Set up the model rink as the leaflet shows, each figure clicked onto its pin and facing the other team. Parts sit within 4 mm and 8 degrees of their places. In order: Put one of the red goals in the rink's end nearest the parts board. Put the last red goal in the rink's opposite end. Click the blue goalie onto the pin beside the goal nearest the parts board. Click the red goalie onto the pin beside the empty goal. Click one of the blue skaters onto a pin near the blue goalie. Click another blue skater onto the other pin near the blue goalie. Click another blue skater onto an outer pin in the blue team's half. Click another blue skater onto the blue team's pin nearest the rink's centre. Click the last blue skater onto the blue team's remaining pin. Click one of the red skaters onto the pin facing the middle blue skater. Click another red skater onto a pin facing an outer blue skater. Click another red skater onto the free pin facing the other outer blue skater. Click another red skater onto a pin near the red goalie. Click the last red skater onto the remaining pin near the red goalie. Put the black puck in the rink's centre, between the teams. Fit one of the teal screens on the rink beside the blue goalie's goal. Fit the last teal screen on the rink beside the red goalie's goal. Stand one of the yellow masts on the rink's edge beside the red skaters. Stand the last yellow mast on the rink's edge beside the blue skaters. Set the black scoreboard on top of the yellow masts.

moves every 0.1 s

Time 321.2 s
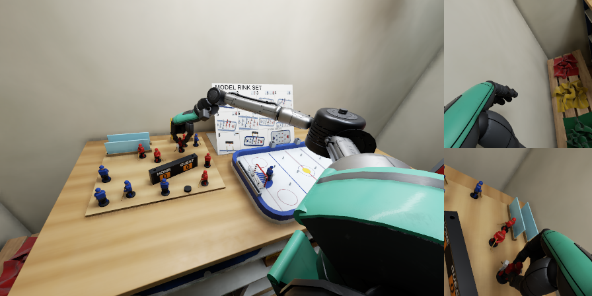C534 R470588384488599502402488512002t515535624i516559625m507545562r490542556l478542551e568540333 L376552186499600500572500431096t515512623i521394624m504394625r487393622l472396602e433560123 E454529

R503514500500498500500
R501505500
hold
hold
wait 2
R500501499500500503500t501509497i501490497
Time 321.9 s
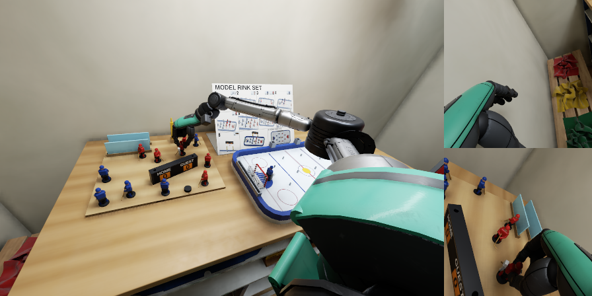C534 R471590384488599502401487512002t515535624i516559625m507545562r490543556l478542551e568541333 L376552186499600500572500431096t515512623i521394624m504394625r487393622l472396602e433560123 E454529

R500502499501500505500t501508498i501492498
R500504499501500504500t501507498i501493498
R500505500t501506499i501493498
R500508500i501494498m500500501l500500501
R500510500t501506499r500500501
